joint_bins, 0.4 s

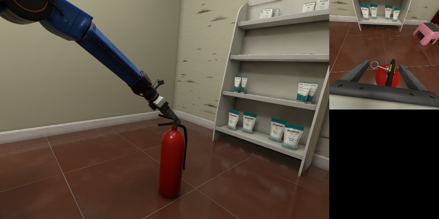R joints -103 58 65 130 -22 66, 100 1042 440, 14 69 -71, 98 -21 -1, 110. Camera 784 393 710, -74 63 -23, 64 77 6

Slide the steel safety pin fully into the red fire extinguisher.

128 131 124 131 128 125 219
